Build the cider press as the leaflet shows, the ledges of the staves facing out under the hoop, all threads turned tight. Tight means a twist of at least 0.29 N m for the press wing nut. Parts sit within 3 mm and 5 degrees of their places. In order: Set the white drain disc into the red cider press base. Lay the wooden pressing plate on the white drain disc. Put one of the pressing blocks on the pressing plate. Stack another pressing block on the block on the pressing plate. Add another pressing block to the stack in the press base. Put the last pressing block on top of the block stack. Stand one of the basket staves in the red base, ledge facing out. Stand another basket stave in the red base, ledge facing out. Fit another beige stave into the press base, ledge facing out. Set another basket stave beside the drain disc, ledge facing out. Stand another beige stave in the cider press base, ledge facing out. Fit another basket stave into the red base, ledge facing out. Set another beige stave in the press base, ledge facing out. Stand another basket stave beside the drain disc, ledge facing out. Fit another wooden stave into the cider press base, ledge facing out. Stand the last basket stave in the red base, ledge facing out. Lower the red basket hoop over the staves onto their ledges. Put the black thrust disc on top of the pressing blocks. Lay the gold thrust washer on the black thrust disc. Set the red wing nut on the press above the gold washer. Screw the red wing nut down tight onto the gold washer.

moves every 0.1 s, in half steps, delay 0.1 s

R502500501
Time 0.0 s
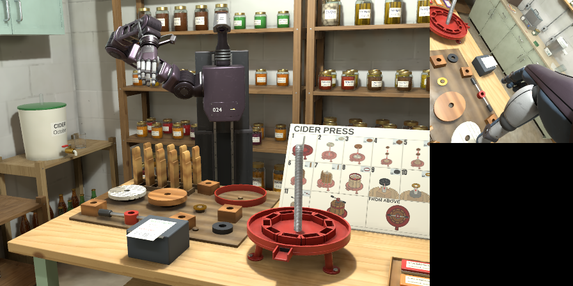C512 R449527626500600500502500400081t513490603i518589604m503590605r489590602l476588586e410498702

Rm500499500
Ri498500500m500484499r500491501l500498501
Ri496500500m500463488r500464495l502480506
Ri496500500m501453468r502446473l505455497
Ri497500500m502465463r502457456l506449473
Rl503468461
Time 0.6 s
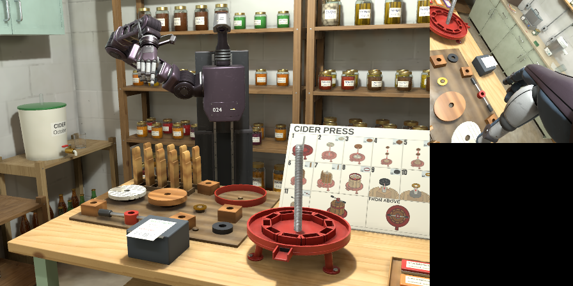C512 R449527626500600500502500400065t513490603i514589604m504545584r490542587l479553589e410498702

Rm501496489l502490471
Rm500499494l500500486
Rr500500496
Rm500500497r500500498l500500498 B502500495
Rr500500498l500500499 B507500484
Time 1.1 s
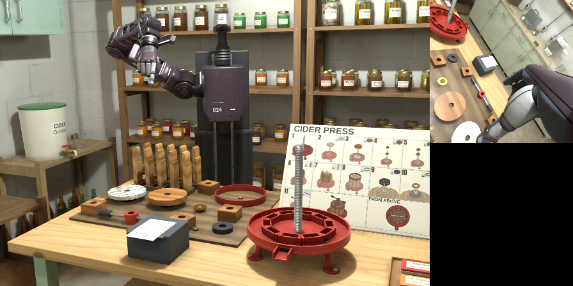C512 R449527626500600500502500400061t513489603i513589604m505536563r491533557l482532551e410498702

Rr500500499 B515499468
R502500497 B522498452
B527497440
Rr500501499 B530497432
B532496428
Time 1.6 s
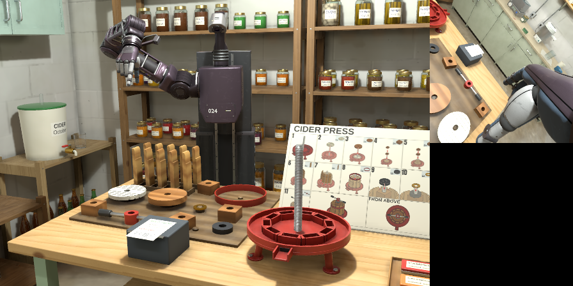C512 R430527626500600500486500401061t513489603i513589604m505536563r491533556l482532550e403498707

B532496430
B529497436
B525498446
B519498457
B512499473
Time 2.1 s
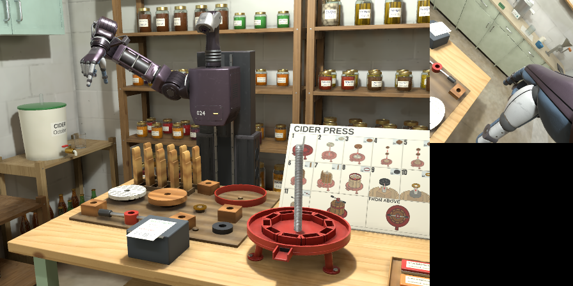C512 R401527633500600500464500407061t513489603i513589604m505536563r491534555l482532550e394498718

B505500489
hold
hold
hold
hold
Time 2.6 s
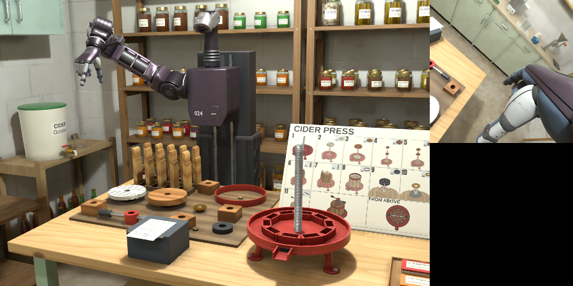C512 R398527634500600500461500408061t513489603i513589604m505536563r491534555l482532550e392498720

R503522499501512484500t500506501i500494501
R506546499500526467500t500512501i500489501
R505566496501536455500t500514501i500485501
R505574496500540450500t500512500i500487500
R507582497500542450500t500512500i500487500
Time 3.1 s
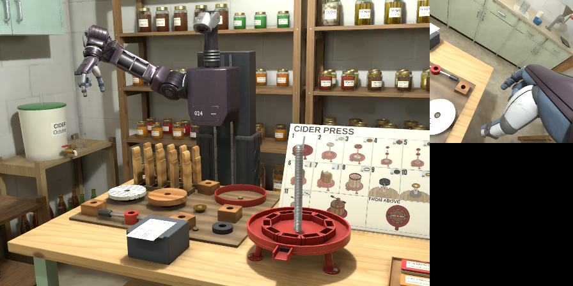C512 R399536634523597498446511417041t513502605i513575605m505536563r491534555l482532550e390502720

R510588499498544451500t500513500i500488500e471564507
R513598499500546452500t500505500i500495500e471570507
R513604499501548455500t500510499i500491499m500500499r500500499l501500499e476570508
R514610497506550458500t500501500i500496500m500501500r501500500l501500500e482560502
R516614498511552462500t500503500m500500501r501500500
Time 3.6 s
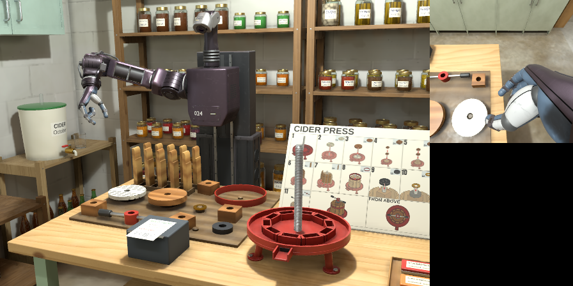C512 R402557633554582484429535439022t513515604i513562605m505536562r491534555l482532550e384517722

R516612498518552462500t500505499i500495499m500500501r500500501e490544482
R516608498524550463500t501521495i502480494m500500498r499500498l500500498e494538470
R514600497528546464500t500506499i500495499m500500499r499500500l500500499
R514592497530544465500t499496501i499507502l500501500
R514586497531544463500m500500501r500500501l500500501
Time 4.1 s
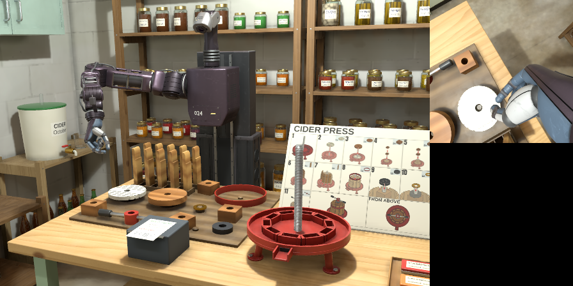C512 R406586632570564468429569484002t513528602i514549603m505537561r491534555l482533549e382527716

R511582498530542462500
R510584499527536465500t500497501
R507586500522530469500
R506582499515520481500e505534470
R504566501505510492500e505526474
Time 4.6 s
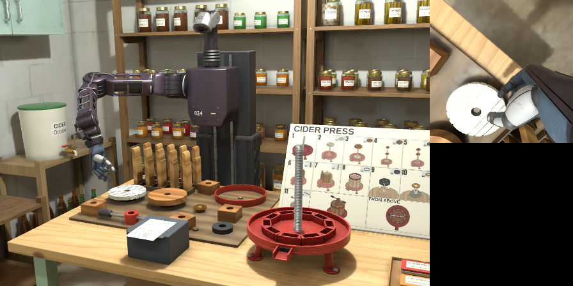C512 R408606631575552460452585520016t512519605i512559606m505537562r491534555l482533550e382536706

R503538502501502498500e502518487
R503514502e500510500
Re500504500
hold
hold
hold
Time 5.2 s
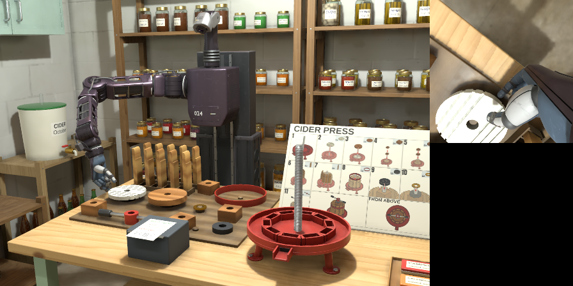C512 R408615631576550458456587524017t512519605i512559606m505537562r491534555l482533550e383540703

hold
hold
R503496499
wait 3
R503510502
R506518502
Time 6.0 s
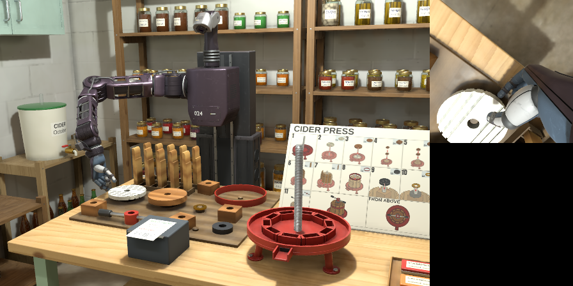C512 R408614630576550458456587524017t512519605i512559606m505537562r491534555l482533550e383539703

R511518498
R517508492
R521504490
R521500490
R513500494
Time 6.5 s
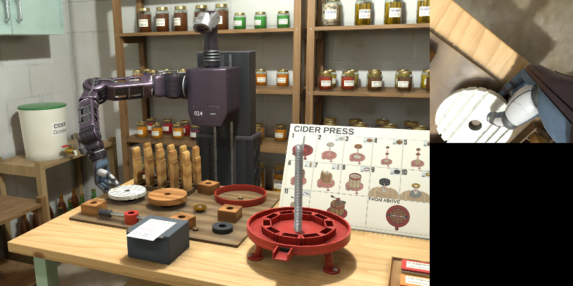C512 R412618629576550458456587524017t512519605i512559606m505537562r491534555l482533550e384541701

hold
hold
Rt500507500i500494500
hold
Rt500507500i500494500
Rt501506500i501494500
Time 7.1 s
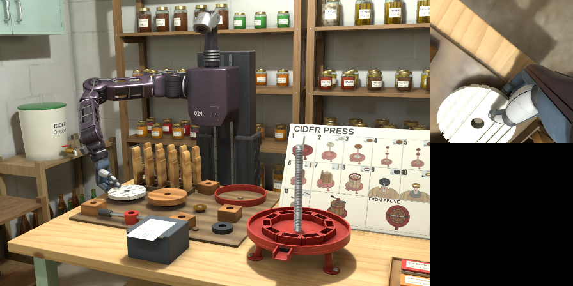C512 R412618629576550458456587524009t512524605i512555606m505537562r491534555l482533550e384541700

Rt501506500i501493500
R504498501t500506500i500498500
Rt501506498i501493498
Rt501512495i502488495m500500498r500500498l500500498
Rt502516493i503483493m500500497l501500498
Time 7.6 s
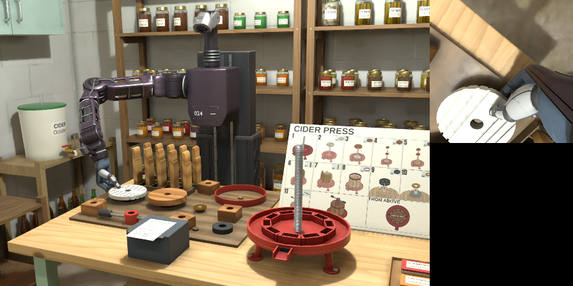C512 R413618629576550458456587524004t513528605i513551606m505537562r491534555l482533550e384541700

Rr500500497
R502498501499500497500i502487495m500500497l501501498
R500486500495500490500t501515495r500500498
R499470502488500478500m500500497r500500498l500500498
R499460502484500470500
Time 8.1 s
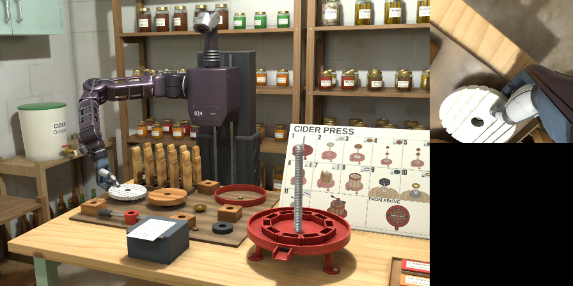C512 R413616628578545457461589522002t513529604i513549605m505537558r492534552l483533547e384541701

R501458503482500469500t502515495m500500497r500500498l500500498
R501460503483500472500
R500464500485500476500m500500498r500500498l500501498
R500478500489500483500
Rm500501498r500501498
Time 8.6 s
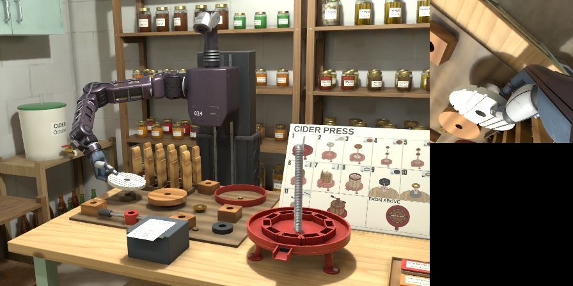C512 R412606628586519453483598509001t512529604i513549605m505537554r492534549l482534544e382546709

hold
hold
R503470502
R503440502e496470514
R503408502e495458518
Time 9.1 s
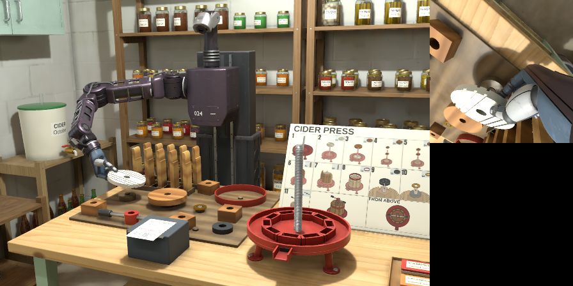C512 R412602628586517452485598508002t513529604i513548605m506538553r492534548l482534544e382546710

R504396501
R503386499
R503384499501500498500
R503386499
R503390499e503462507
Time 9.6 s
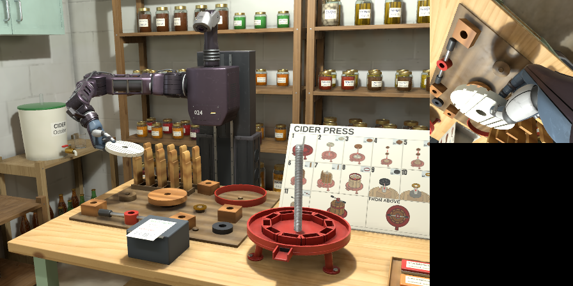C512 R412576629586518452485598509002t513529604i513548605m506538553r492534548l482534544e381536715

R503410499e503468502
R504432501e503476502
R503464502
R502484501
hold
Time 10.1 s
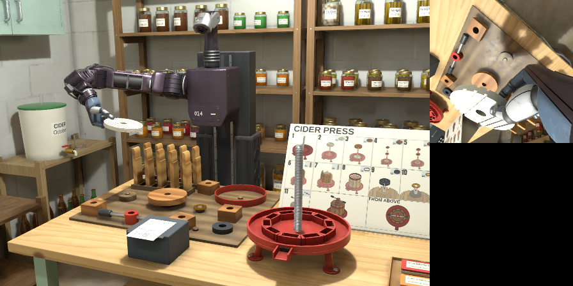C512 R413559629586517452485598509002t513529604i513548605m506538553r492534548l482534544e381529716

hold
hold
hold
B500501501
B501506509
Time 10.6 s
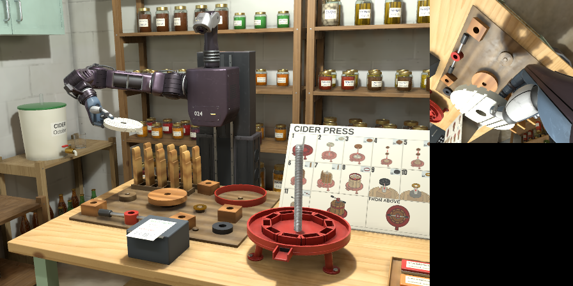C512 R412558629586517452485599509002t513529604i513548605m506538553r492534548l482534544e381529716

B502515525
B503525542
B504534557
Rt503516494i502489496r500501499l500501499 B505540565
B505542569
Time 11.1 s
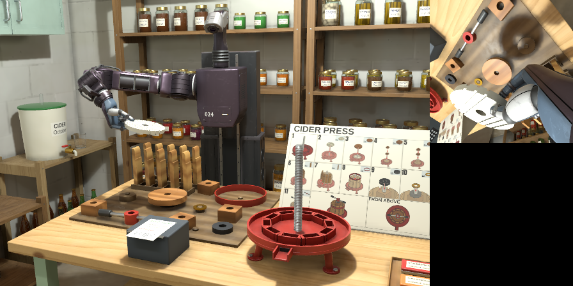C512 R436559612592517464484599506002t513529604i513549605m506538553r492535548l482534544e391529698

B504539565
B504534557
B503527544
B502517529
B502507513
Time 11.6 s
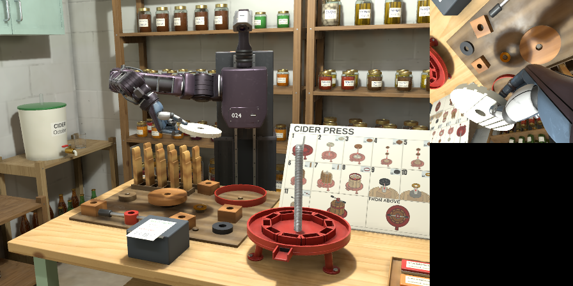C512 R477559592597517484483598503002t513529604i514549605m506538553r492535547l482535543e417529666

B504506513
B508514527
B512524544
B516532558
B518536565
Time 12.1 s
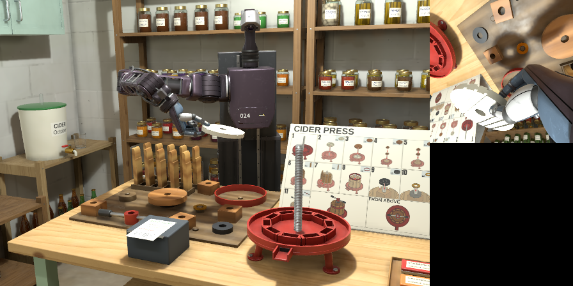C512 R496558584598517494483599501002t513529604i514549605m506538553r492535547l482535543e429529652

B518537567
B517535564
B515530554
B512522541
B507513525
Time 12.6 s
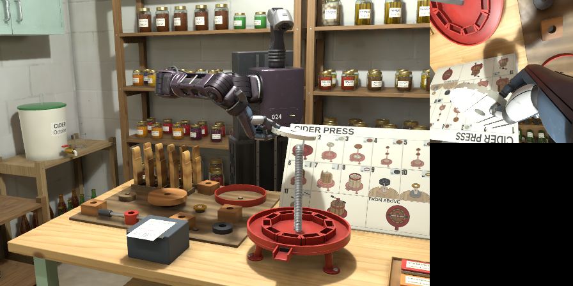C512 R544559570597517516483598498002t513529604i514549605m506538553r492535547l482535543e463529622

hold
hold
hold
hold
hold
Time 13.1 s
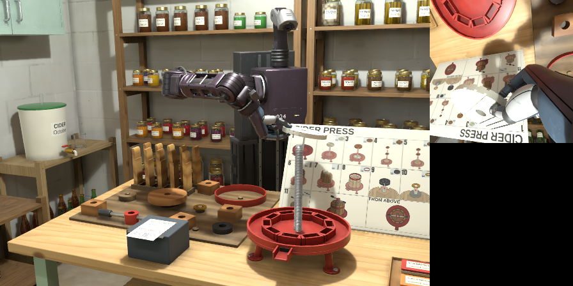C512 R549558570597517519483599497002t513529604i514549605m506538553r492535547l482535543e470529617

hold
hold
hold
R493490478499510497500
R487482451502524494500
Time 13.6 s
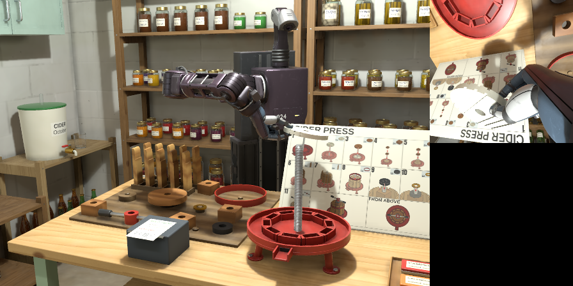C512 R549558570597517518483599497002t513529604i514549605m506538553r492535547l482535543e470529617

R477472423502536489500
R471466405503544488500
R469464394502550487500
R470470389502552487500
R468482388500554486500e524492482
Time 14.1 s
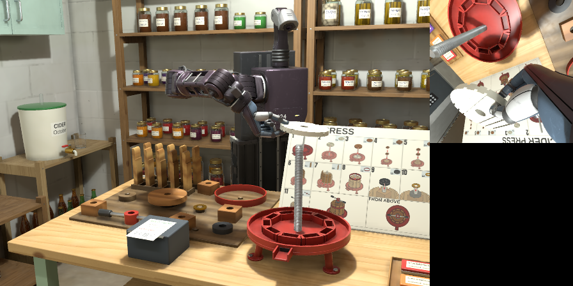C512 R543551546598508485492600503002t513529604i514549605m506538553r492535547l482535543e472528615

R469494394499552487500e526498479
R477510418498540489500e522506481
R486522448497528493500e513512487
R493520474499516497500e506510494
R499508490
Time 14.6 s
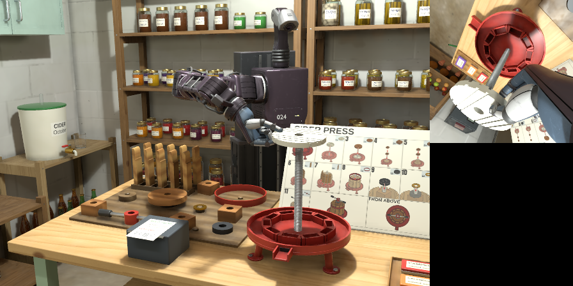C512 R536553524588500453502600504002t514529604i514549605m506538553r492535547l482535543e478529610

R501502498
hold
hold
Rt500516494r500501500
hold
